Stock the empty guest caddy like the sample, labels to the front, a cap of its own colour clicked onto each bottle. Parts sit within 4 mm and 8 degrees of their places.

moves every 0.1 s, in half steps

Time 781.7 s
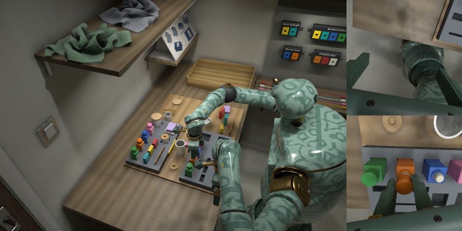C542 R518734437500600500510500599026e561688494 L539709375500600501536500593110e543669304

R501504502499500498500
R501508502
R500514500499500498500
R502516499
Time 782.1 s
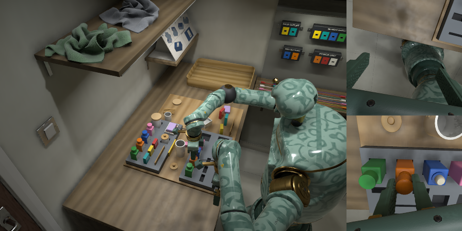C542 R518737437501600499510501599026e561689495 L539709375500600501536500593110e543669304

R503516500
R503514500
R500516500
R500516500
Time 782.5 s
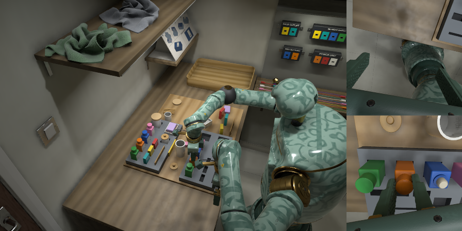C542 R518739437501600499510501599026e561691495 L539709375500600501536500593110e543669304

R502520499
R502522499
hold
R502514499
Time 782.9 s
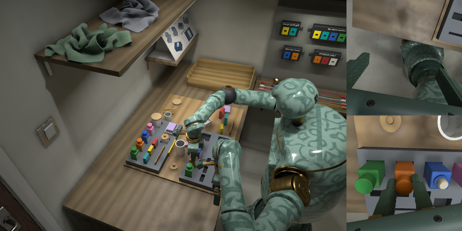C542 R518739437501600499511501599026e561691495 L539709375500600501536500593110e543669304

R502504499
R502498499
hold
hold
hold
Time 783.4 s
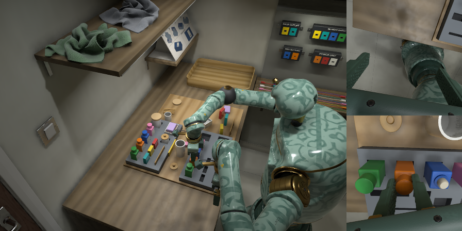C542 R518739437501600499510501599026e561691495 L539709375500600501536500593110e543669304

hold
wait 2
R502498503
hold
hold
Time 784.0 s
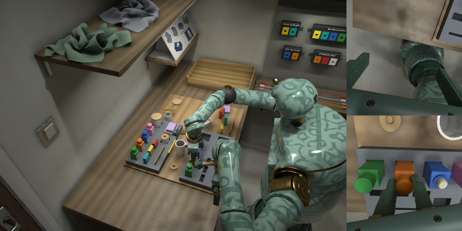C542 R518739437501600499510501599026e561691495 L539709375500600501536500593110e543669304

hold
R502498499500500500511
hold
hold
hold
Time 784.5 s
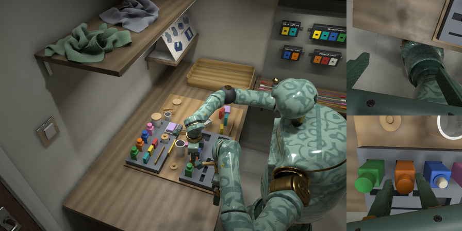C542 R518739437501600499510501599037e561691495 L539709375500600501536500593110e543669304

R501488502
R501470504
R505450519
R511438543
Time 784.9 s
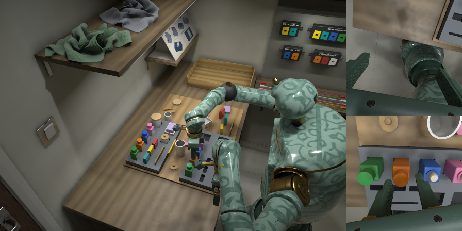C542 R519731440501600499510501599037e562687497 L539709375500600501536499593110e543669304

R515448570e523474555
R519472592
R523492607500500500503
R525498615
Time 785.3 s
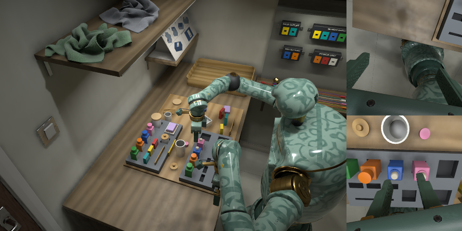C542 R523726460500600499510501599040e569684512 L539709375500600501536499593110e543669304

R526500617502500499500
R527500619
R526500620
R526500620
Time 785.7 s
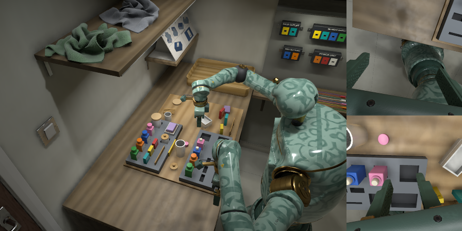C542 R528726486500600499510501599040e582683529 L539709375500600501536499593110e543669304

R526500620502500499503
R526498620e568502551
R526504617
R526518617
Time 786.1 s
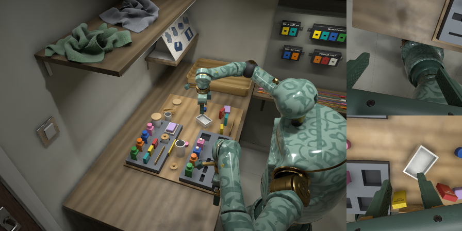C542 R533727512500600499510501599043e597683540 L539709375500600501536499593110e543669304

R526538617
R526562617
R524578611
R524586601
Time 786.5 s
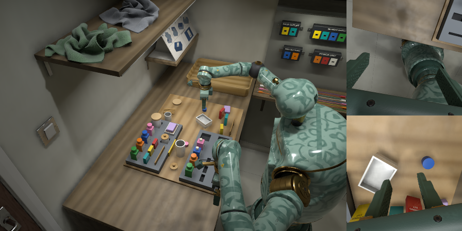C542 R538741536500600499510501599043e609688546 L539709375500600501536500593110e543669304

R520574581
R513554556
R506532531
hold
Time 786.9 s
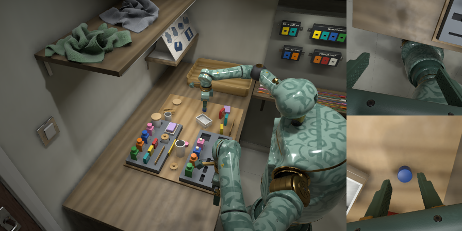C542 R540751547500600499510501599043e613693548 L539709375500600501536500593110e543669304

R501502502
hold
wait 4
R499498498
hold
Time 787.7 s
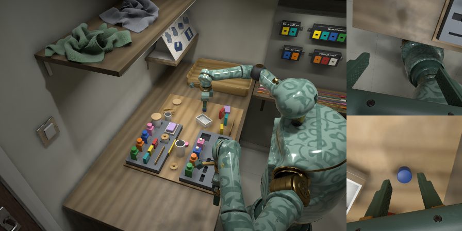C542 R540751547500600500510500599043e613694548 L539709375500600501536500593110e543669304

hold
hold
R502510499
R502522499
R500528500
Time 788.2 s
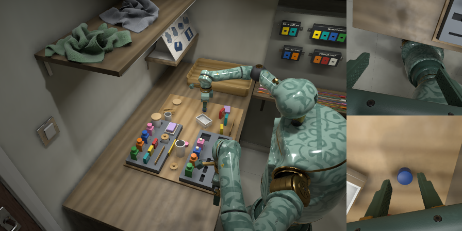C542 R540754547500600500510500599043e612695547 L539709375500600501536500593110e543669304

R500526500
R502522499
R500514500
R500508500
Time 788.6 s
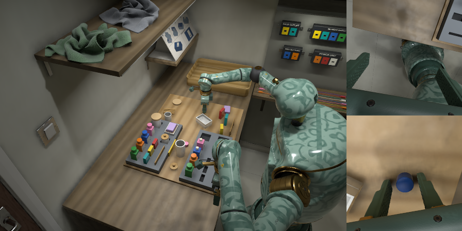C542 R540758547500600500511500599043e612697547 L539709375500600501536500593110e543669304

R500502500500498500474
R502500499
hold
hold
R500496497
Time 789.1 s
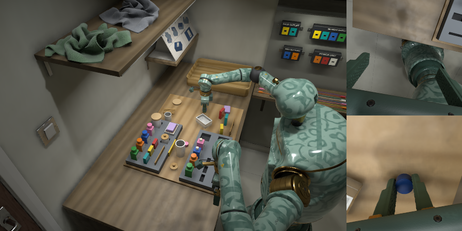C542 R540759547500600500510500600026e612697547 L539709375500600501536500593110e543669304

R498476484
R494452467
R489422437
R483402411500502500500
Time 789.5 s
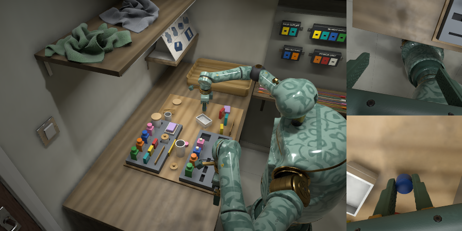C542 R539750539500600500510500600026e611693547 L539709375500600500536500593110e543669304

R479398392
R477408381
R478438375
R478468375
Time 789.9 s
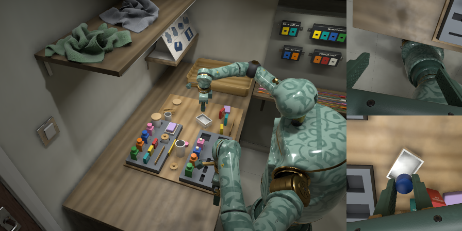C542 R534731515500600501510499599026e601685542 L539709375500600500536500593110e543669304

R479488376498500501500
R479496376
R478500375
R478500375
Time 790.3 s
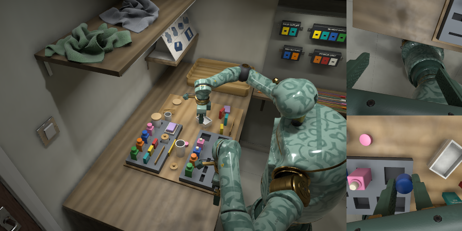C542 R530730488500600500510500599026e586685533 L539709375500600500536500593110e543669304

R479500376
R479502379
R480506388
R483512401
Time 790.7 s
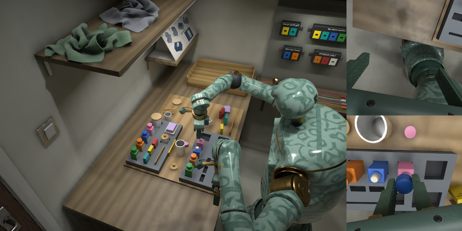C542 R525731463501600501510499599026e572686517 L539709375500600500536500593110e543669304

R489516427
R493518452
R497512477
hold
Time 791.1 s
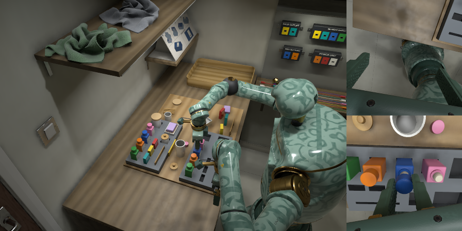C542 R523734451500600500510500599026e566688508 L539709375500600500536500593110e543669304

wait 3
R501500502
hold
hold
R501498502
hold
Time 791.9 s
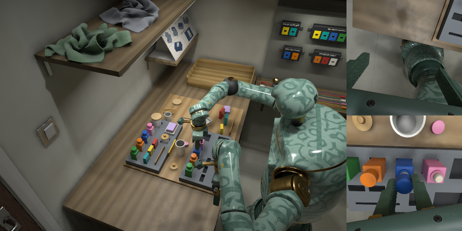C542 R523734451500600500510500599026e567688509 L539709375500600501536500593110e543669304

hold
R500504500
R500510500498500501500
R500512500e501518502
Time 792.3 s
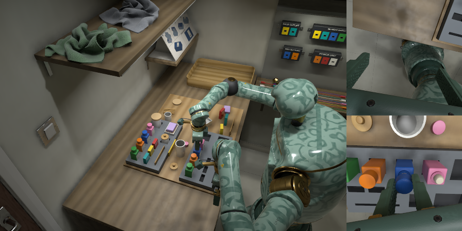C542 R523736451500600499510501599026e567689509 L539709375500600501536500593110e543669304

R502512499
R502514499
R502514499
R501516502
